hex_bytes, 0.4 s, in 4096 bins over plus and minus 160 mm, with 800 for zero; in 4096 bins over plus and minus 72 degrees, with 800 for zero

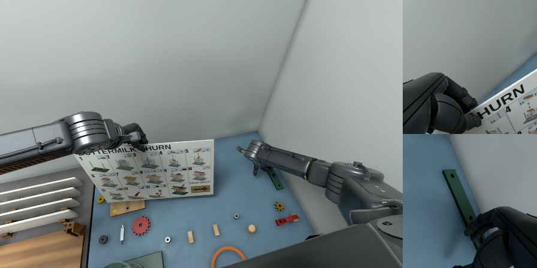R 258 764 389, -4 97 -26, 79 19 58, 44, tips 13 11 104, 20 68 106, 5 68 106, -8 34 55, -18 33 50. L -173 470 319, 27 96 -7, 7 -9 -99, 0, tips 12 -33 105, 20 -45 105, 5 -44 104, -8 -36 47, -18 -35 42. Base. Camera 812, 0 79 62, 100 0 0

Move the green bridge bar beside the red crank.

838A7F77F75D9019AF744800800800800800800800800800800800800800800800800800800800800800FFF800800800800800800800800800800800800800800800800800800
